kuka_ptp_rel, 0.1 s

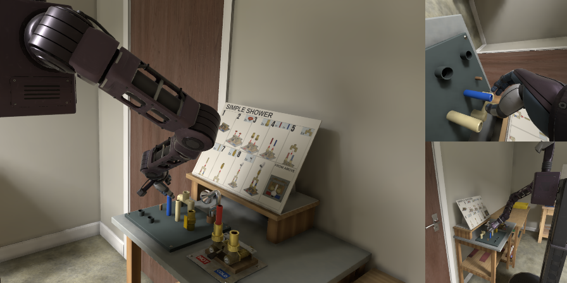R joints 59 18 -117 93 -12 -40 38, 446 77 77, 64 -5 -77, 7 100 0, 26, tips 13 20 104, 19 59 105, 5 59 105, -9 34 55, -18 32 50. Torso joints 833. Base. Camera -124 -842 513, 61 76 -23, 79 -62 6

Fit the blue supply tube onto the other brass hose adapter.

PTP_REL {A1 -1.08, A2 -0.25, A3 0.35, A4 -1.59, A5 -1.05, A6 0.89, A7 0.30}
GRIP(26.5)
